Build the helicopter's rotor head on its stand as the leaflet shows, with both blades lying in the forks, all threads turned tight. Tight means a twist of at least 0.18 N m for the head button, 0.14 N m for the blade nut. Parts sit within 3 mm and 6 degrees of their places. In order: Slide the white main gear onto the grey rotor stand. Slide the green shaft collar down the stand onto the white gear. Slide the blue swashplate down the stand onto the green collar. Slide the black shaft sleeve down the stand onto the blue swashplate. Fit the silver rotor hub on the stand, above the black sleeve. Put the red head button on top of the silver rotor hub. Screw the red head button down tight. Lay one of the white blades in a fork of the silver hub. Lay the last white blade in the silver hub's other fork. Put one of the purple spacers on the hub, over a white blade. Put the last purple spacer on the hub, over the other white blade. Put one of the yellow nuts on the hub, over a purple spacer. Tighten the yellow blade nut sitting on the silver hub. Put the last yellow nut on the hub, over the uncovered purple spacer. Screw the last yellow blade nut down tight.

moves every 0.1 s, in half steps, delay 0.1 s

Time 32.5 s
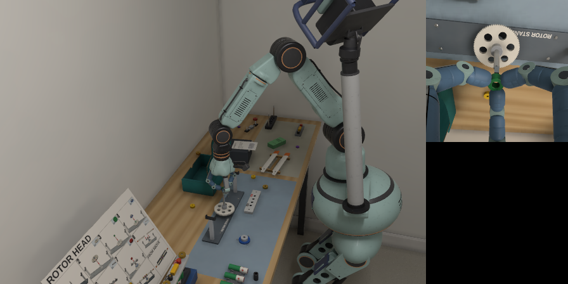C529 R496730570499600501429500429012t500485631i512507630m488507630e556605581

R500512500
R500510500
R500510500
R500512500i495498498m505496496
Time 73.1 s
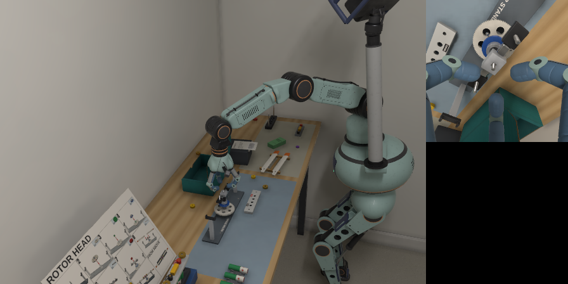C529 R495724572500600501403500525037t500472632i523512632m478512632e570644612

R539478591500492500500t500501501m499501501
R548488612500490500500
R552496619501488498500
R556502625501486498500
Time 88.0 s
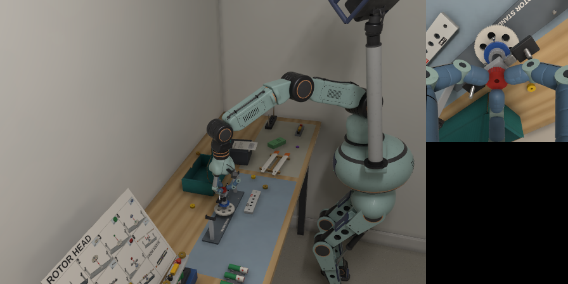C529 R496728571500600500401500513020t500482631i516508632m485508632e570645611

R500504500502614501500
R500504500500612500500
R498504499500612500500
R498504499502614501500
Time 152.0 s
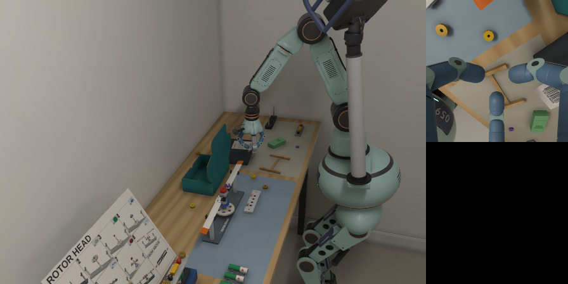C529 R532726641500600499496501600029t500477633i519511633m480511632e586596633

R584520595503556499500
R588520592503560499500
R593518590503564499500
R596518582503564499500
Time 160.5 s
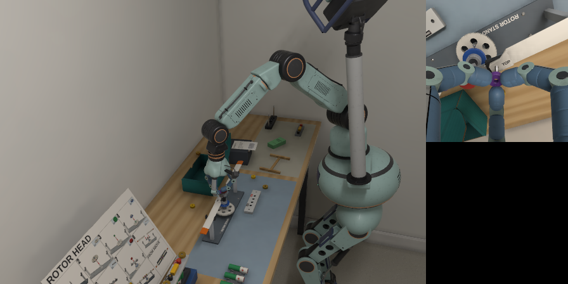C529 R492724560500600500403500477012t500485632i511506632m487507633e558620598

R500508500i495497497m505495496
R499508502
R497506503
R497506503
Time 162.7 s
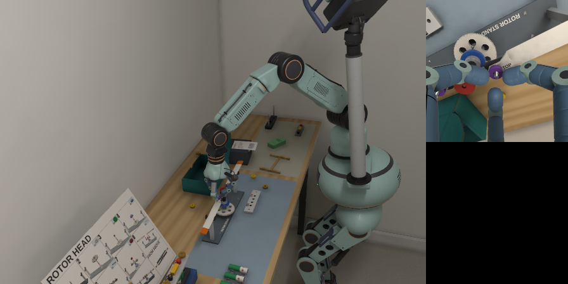C529 R491724561500600500403499477022t500481632i516509633m483508632e559619598

R481410535500492500500
R473400543501490498500m498502500
R469398548501486498500
R464416546500488500500
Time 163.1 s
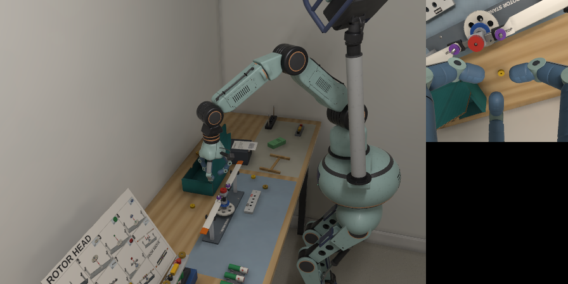C529 R487707568499600500404499471031t500477632i520512633m479511632e561615603

R458444540500490500500
R448486530500490500500
R441522521500488500500
R438560511502482501500
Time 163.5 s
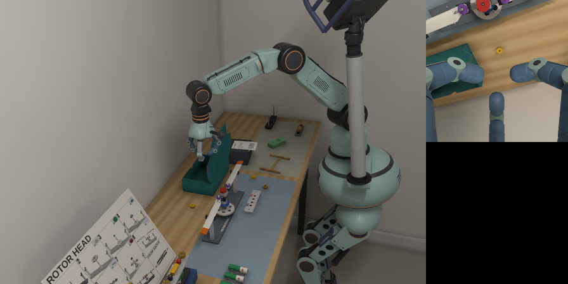C529 R478694577500600500407499463031t500476632i521512633m479512632e559617606

R437586504502476501500
R436608500500470500500
R439620499500468500500
R451616501499472502500
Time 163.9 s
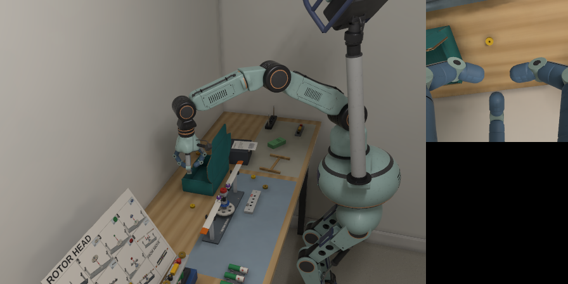C529 R465711578501600500415501447031t500476632i521512633m479512632e546634604

R468606507499478502500
R492584516501482503500
R513566524501486503500
R530548528499490502500
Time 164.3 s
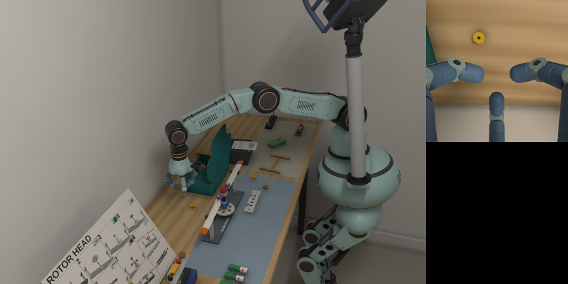C529 R457734580501600501426501433031t500476632i521512633m479512632e538650603

R536544528499492502500
R527536519500494500500
R512526509
R502512501
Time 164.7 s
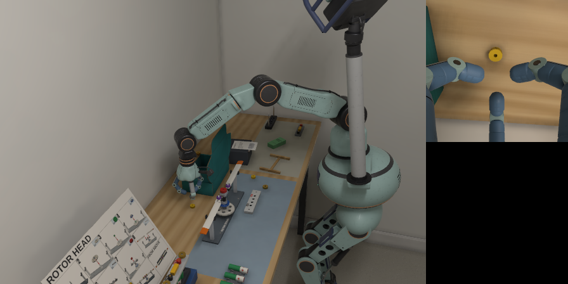C529 R464744585500600500431500428031t500476632i521512633m479512632e540645606

R500504500
hold
hold
R500510500
R502522501
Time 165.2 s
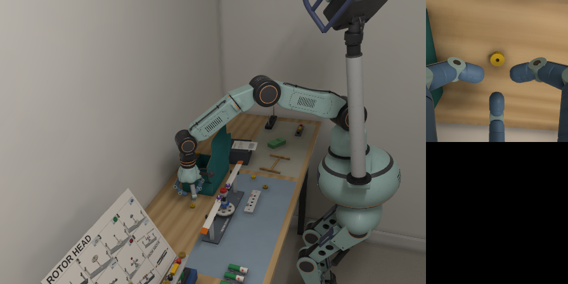C529 R464745585500600501431500428031t500476632i521512633m479512632e539645606

R502538501
R500548500
R499546502
R499536502t500501500i499500500m501500500
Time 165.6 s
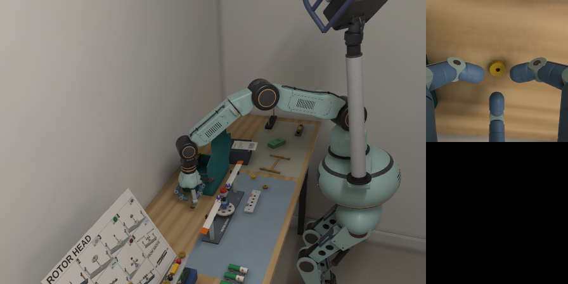C529 R464753586500600501431501428031t500476632i521512633m479512632e538650605

R500524500t500503499i496498498m503498498
R500516500t500501500i499500500m501500500
Rt500502500i498498499m502499499
R500502500t500504499i496497498m504498498
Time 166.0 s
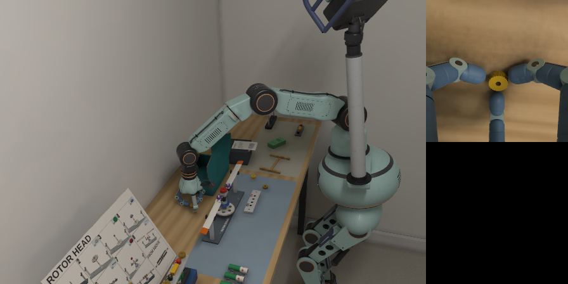C529 R464759586500600501431500428027t500478632i519511632m481511632e537653605

Rt500503501i497498501m503498501
Rt500503501i497498501m503498501
Rt500503501i497499501m502499502
Rt500504500i496498500m504498500
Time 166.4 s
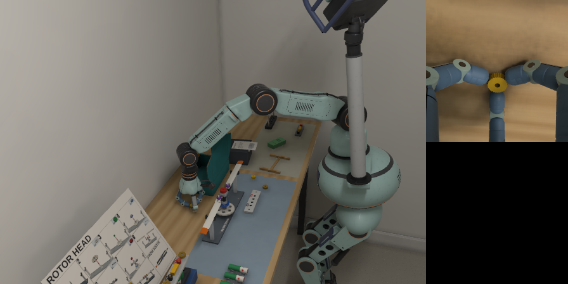C529 R464759586500600501431500428021t500481632i516509632m484509632e536654605

Rt500504500i498499500m504498500
Rt500500499i498499499m502499499
Rt500502497i495497496m504497496
Rt500504496i492495494m507496494
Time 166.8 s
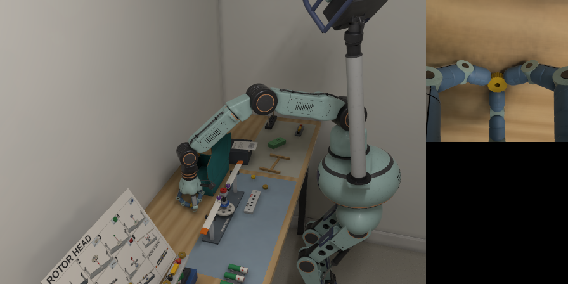C529 R464759586500600501431500428017t500484633i515509633m485509633e537653605

Ri493496495
Rm506497496
Rt500504498m506497497
hold
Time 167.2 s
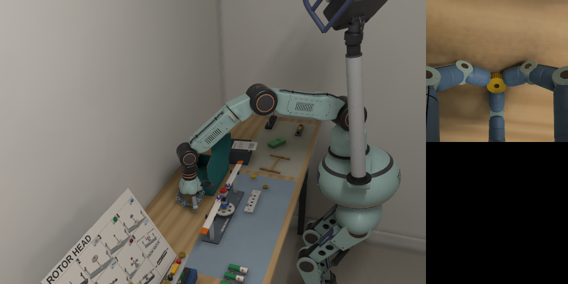C529 R464759586500600501431500428016t500484632i514508632m486508631e537654605

hold
R500492500
R500480500498498499500
R500464494497490501500
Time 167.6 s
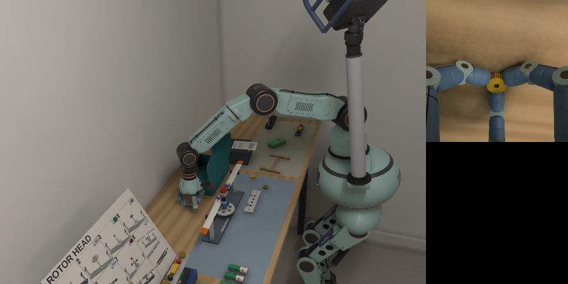C529 R464759586500600501431500428016t500484632i514508632m486508632e537653605

R497448486499480502500
R493434474500462500500
R490422462500444500500
R490416452500426500500
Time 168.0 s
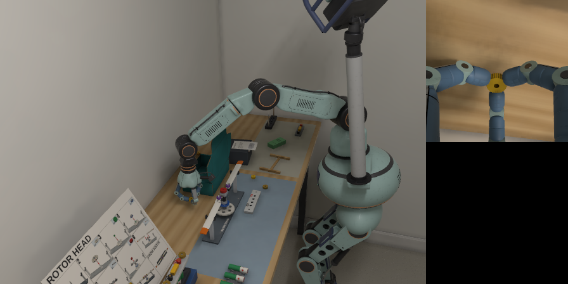C529 R463748583499600500443499418016t500484632i514508632m486508632e539648604

R488410446500412500500
R490412445500404500500
R499416451500402500500
R516424463500404500500
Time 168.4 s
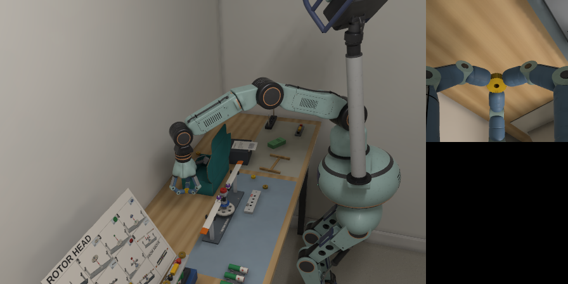C529 R461729571500600500503500400016t500484632i514508632m486508632e541645599

R536434477500410500500
R558454498500412500500
R577474516500408500500
R591492531500404500500
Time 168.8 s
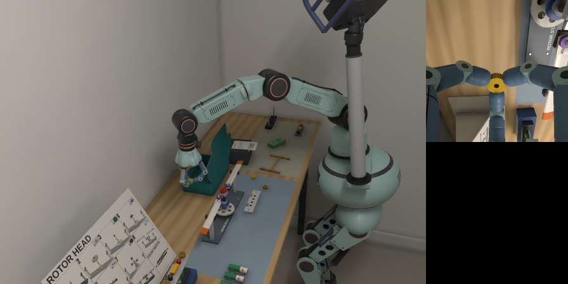C529 R468715566500600500567500426016t500484632i514508632m486508632e547634598

R598506540498404499500
R597518544498412499500
R587524541500426500500
R571530533502444501500
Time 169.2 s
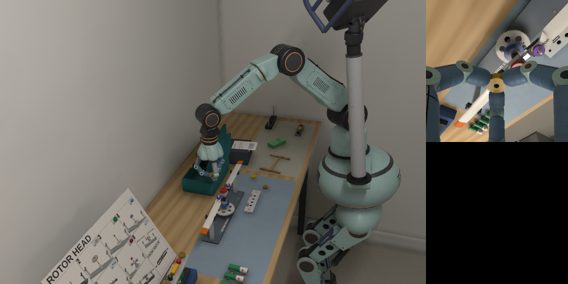C529 R489715574499600499599501486016t500484632i514508632m486508632e561615606

R553532524501460498500
R531528516501476498500
R512522507501486498500
R506512502
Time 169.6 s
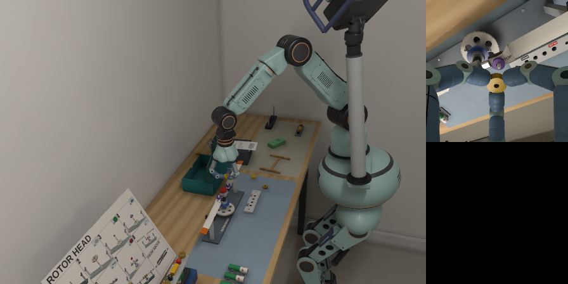C529 R500722580499600499598501519016t500484632i514508632m486508632e566609609

hold
hold
hold
R498502499
R498506499
